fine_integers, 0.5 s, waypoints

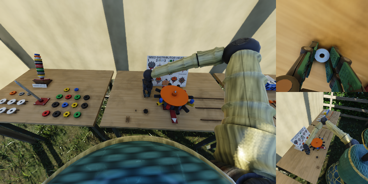R 700 -125 819, 0 0 -100, 7 -100 0, 28. Base. Head -4 48. Camera 129 -6 1494, 67 -4 -74, -6 -100 0
70029,-12528,81917,-31385,-1120,68,2840,0,0,0,-637,8377

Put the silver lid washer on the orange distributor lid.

69777,-12966,87421,-31388,-1118,66,1869,0,0,2,-641,8377
